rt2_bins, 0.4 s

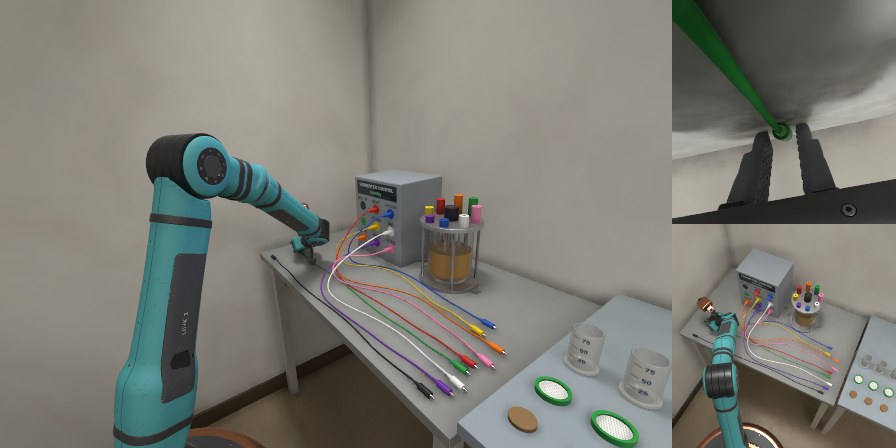R 429 716 768, -26 79 -56, -95 -31 0, 22. Base. Camera 345 -469 1251, 19 93 -31, 97 -22 -7

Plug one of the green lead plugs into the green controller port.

0 128 128 132 128 128 128 254 128 128 128
